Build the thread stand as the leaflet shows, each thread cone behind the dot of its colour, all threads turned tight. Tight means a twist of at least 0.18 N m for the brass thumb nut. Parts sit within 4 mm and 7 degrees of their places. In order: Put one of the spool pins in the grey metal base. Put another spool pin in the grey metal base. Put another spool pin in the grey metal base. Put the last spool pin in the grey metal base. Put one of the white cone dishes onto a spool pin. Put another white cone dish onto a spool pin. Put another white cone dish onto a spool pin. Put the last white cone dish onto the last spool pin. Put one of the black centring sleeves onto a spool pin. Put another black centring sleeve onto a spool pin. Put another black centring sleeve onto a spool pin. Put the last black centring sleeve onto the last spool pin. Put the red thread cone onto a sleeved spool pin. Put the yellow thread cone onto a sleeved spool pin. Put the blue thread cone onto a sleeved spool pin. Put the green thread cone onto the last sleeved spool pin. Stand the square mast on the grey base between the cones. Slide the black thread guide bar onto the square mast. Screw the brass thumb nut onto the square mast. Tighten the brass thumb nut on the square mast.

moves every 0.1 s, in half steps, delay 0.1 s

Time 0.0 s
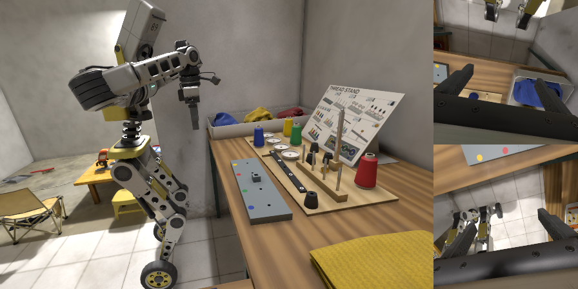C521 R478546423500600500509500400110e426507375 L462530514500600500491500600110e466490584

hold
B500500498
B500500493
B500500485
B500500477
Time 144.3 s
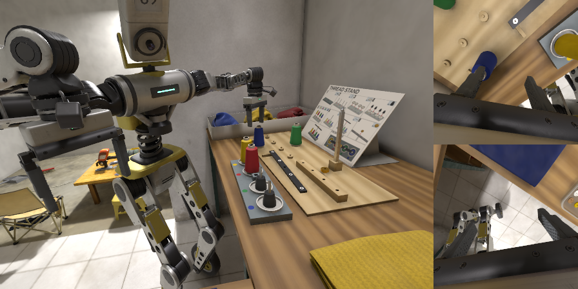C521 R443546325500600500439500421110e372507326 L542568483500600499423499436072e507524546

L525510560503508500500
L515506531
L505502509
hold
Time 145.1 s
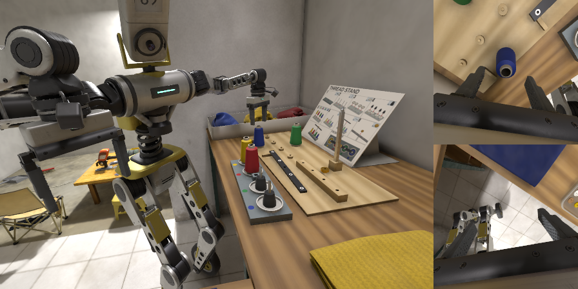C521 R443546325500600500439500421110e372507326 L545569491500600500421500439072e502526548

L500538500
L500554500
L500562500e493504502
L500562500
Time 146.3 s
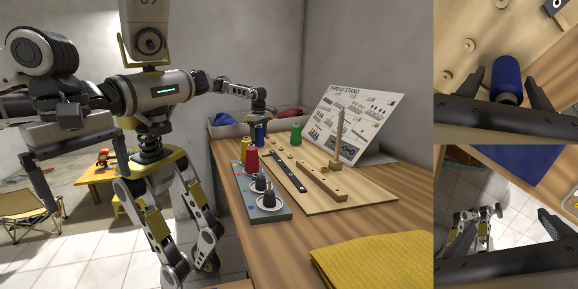C521 R443546325500600500439500421110e372507326 L545589491500600500421500439054e502525548

L500500500500500500460
L500500500500500500490
L500500500500500500490
L500500500500500500490
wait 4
L501472496
L502444488e503508500
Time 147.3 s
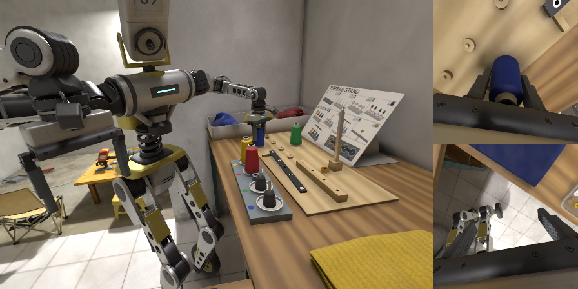C521 R443546325500600500439500421110e372507326 L545587491500600500421500439051e502525548

L505430463
L509432437
L514448412500502500500
L518466398
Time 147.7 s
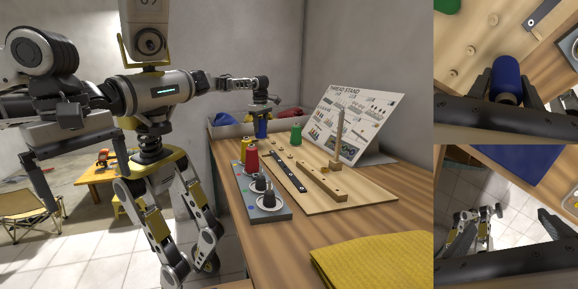C521 R443546325500600500439500421110e372507326 L547574479500600500421500439051e514522543

L518474392
L516476391
L515478389
L512478390497502500500e573448404
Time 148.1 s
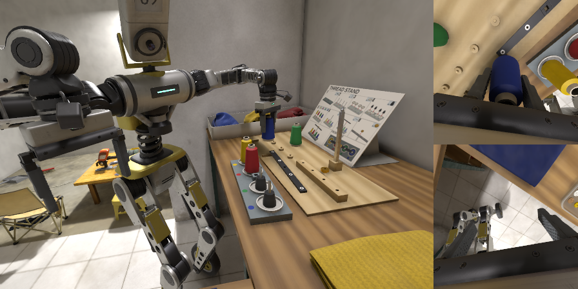C521 R443546325500600500439500421110e372507326 L551569455500600500421500439051e535511526

L505480389
L499482389498502499500
L492486389500502500500
L489486389500502500500
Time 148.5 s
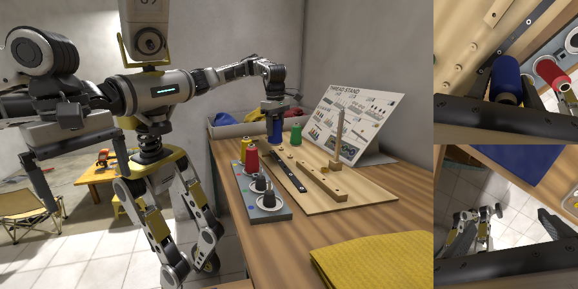C521 R443546325500600500439500421110e372507326 L551565431500600500420500440051e547502503

L482488391
L474492392e513478391
L468494392498502499500e505480392
L464494394e498488394
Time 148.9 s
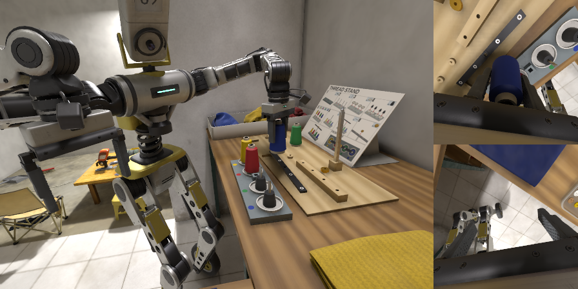C521 R443546325500600500439500421110e372507326 L545563408500600500419500441051e550497479

L460498396e491496393
L457500396499502502500e482498394
L457500396
L456498400
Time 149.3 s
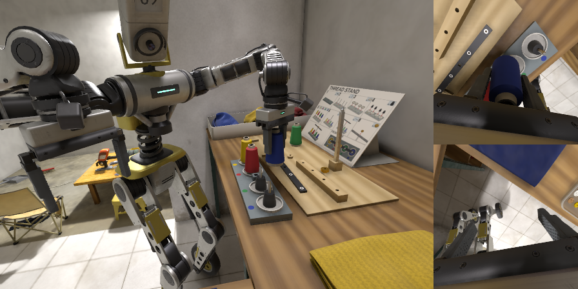C521 R443546325500600500439500421110e372507326 L536563385499600500419499442051e547497456

L461500415498502499500
L472500434
L486500464
L496498489
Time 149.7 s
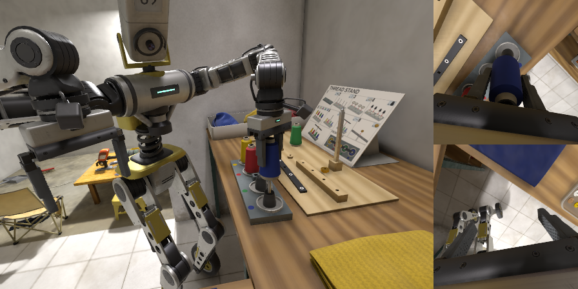C521 R443546325500600500439500421110e372507326 L530563371500600500418500443051e541498442

hold
hold
L500508500
L502516501
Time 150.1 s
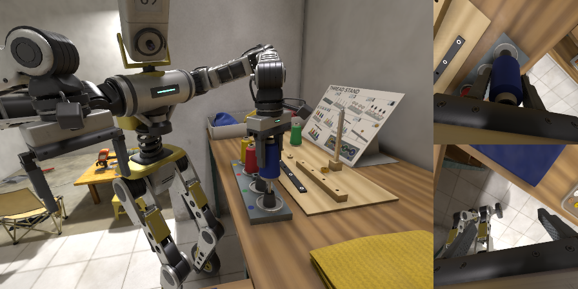C521 R443546325500600500439500421110e372507326 L530563371500600499418499443051e541498442

L500520503
L500520500
L500532500
L500544500
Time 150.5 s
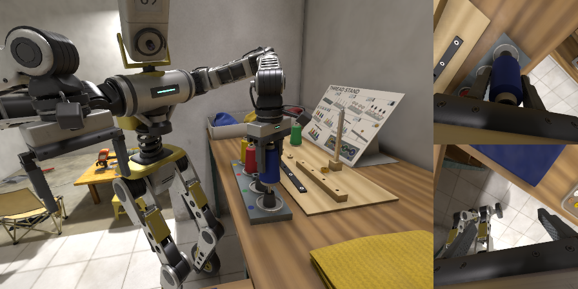C521 R443546325500600500439500421110e372507326 L530569371500600500418500443051e541501442

L500558500
L500568500
L500562500
L500548500
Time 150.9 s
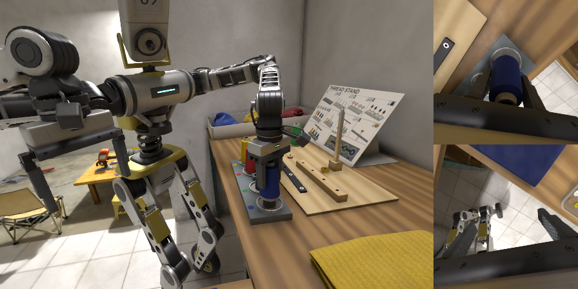C521 R443546325500600500439500421110e372507326 L530582371500600500418500443051e542508440

L500526500
hold
hold
L500500500500500500513
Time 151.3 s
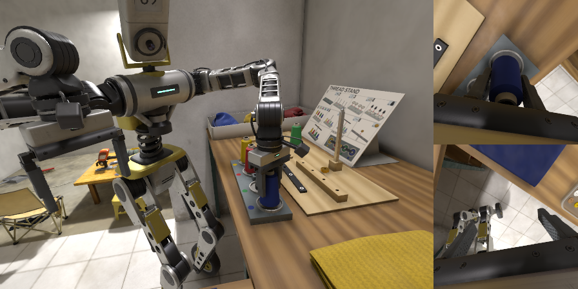C521 R443546325500600500439500421110e372507326 L530585371500600500418500443051e542510440

hold
hold
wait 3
L500472500
L500440500
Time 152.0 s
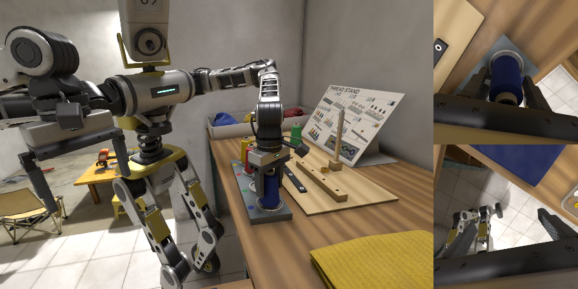C521 R443546325500600500439500421110e372507326 L530585371500600500418500443064e542509440

L500416500
L500408503
L507408514
L515418531
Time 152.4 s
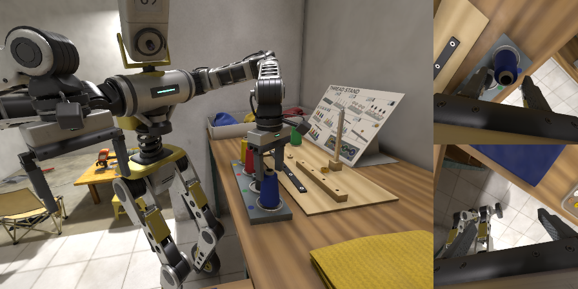C521 R443546325500600500439500421110e372507326 L530567372500600499418500443064e542499443

L531448560502502501500e519466561
L544480584502506501508
L551502598500506500500
L553510599500506500500
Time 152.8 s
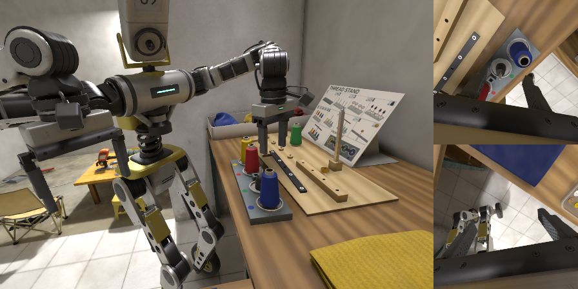C521 R443546325500600500439500421110e372507326 L538558386500600500417499445072e548495460

L551512598
L551512598503504500500
L551512598503506500500
L551512598500506500500
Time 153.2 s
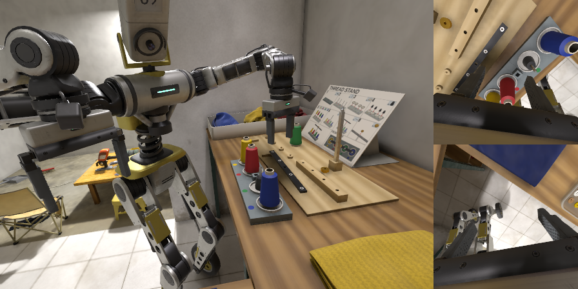C521 R443546325500600500439500421110e372507326 L549560407500600500415500448072e550498482

L551512598500506500500e490512596
L551510598
L549510597501504498500
L551512598500506500500
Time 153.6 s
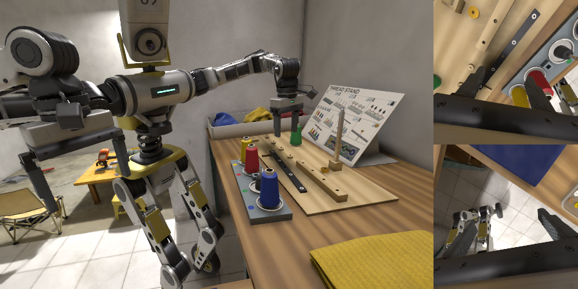C521 R443546325500600500439500421110e372507326 L560562428500600499413500451072e547502502

L551512598502506501500
L551512598503504500500
L551510598501504498500
L551510598500506500500
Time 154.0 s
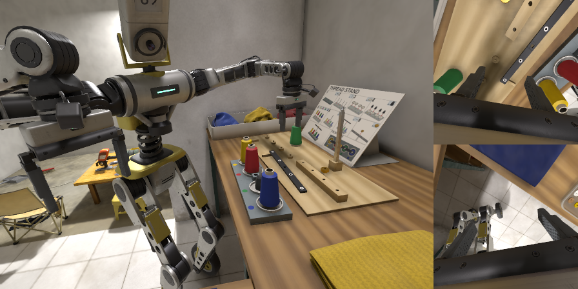C521 R443546325500600500439500421110e372507326 L571565449500600500411500454072e541507517

L551512598500506500500
L551512598501506498500
L551510598
L549510594500504500500
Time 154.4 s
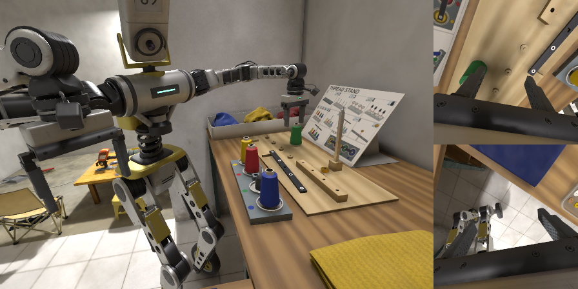C521 R443546325500600500439500421110e372507326 L582567470500600500409500458072e534512527

L542510580502504501500
L534508562502504501500
L519504534
L505500512
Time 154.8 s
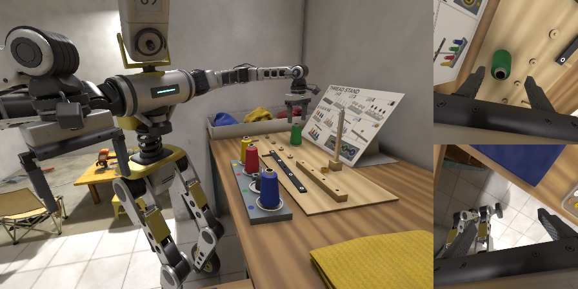C521 R443546325500600500439500421110e372507326 L590569486499600500408499461072e532513529

hold
hold
hold
hold
L500520497
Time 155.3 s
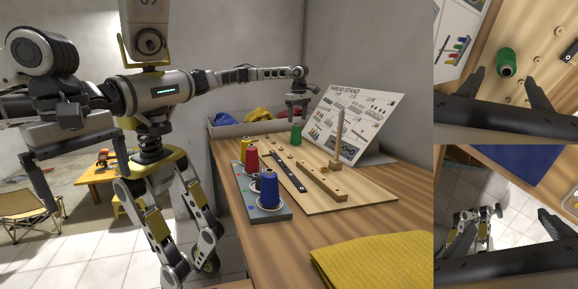C521 R443546325500600500439500421110e372507326 L590569487499600500408499461072e532513529

L498540496500502497500
L498556499
L499562502500500500500
L500562500e506500492
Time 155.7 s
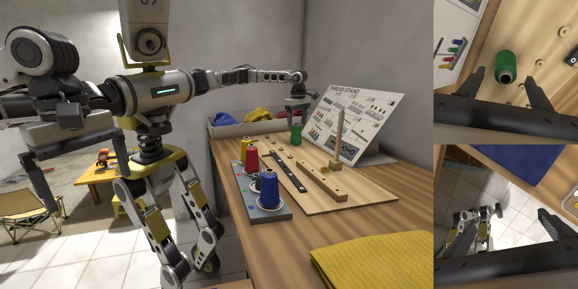C521 R443546325500600500439500421110e372507326 L590578486500600500408500461072e533514529

L500556500e508500491
L500540500e505500494
L500528500e503502497
Le500502500
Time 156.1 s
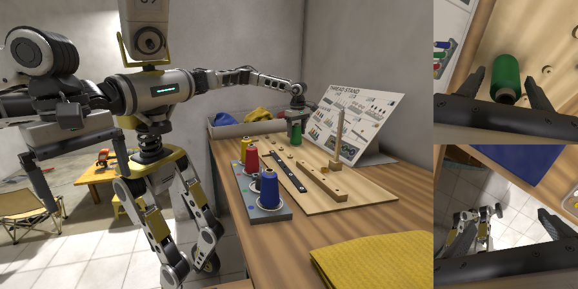C521 R443546325500600500439500421110e372507326 L590588486500600500408500461072e534514527

L500504500
L500500500500500500460
L500500500500500500460
L500500500500500500460
hold
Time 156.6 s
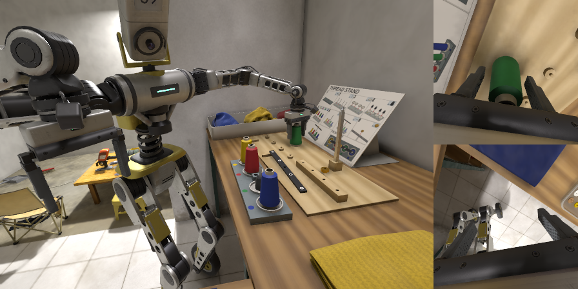C521 R443546325500600500439500421110e372507326 L590590486500600500408500461072e534515527

hold
L499500502500500500460
L499500502500500500490
L500500500500500500490
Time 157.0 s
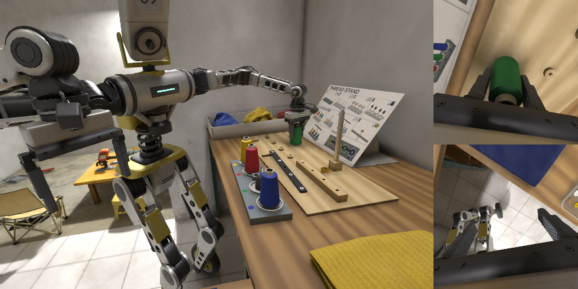C521 R443546325500600500439500421110e372507326 L590590486500600500408500461050e534515527

L500500500500500500490
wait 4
L500474497
L496448492
L485432474
L471434454
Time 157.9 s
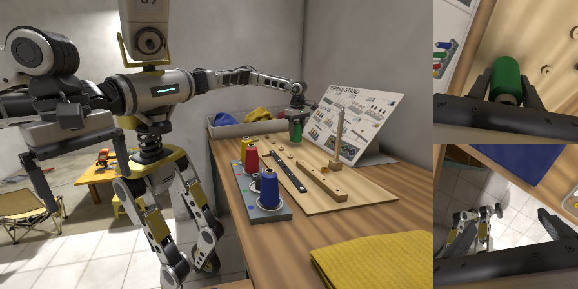C521 R443546325500600500439500421110e372507326 L589583485500600500408500461050e533514529

L458448436
L448466422500502500500
Re502500501 L444476414e519482477
L444480411
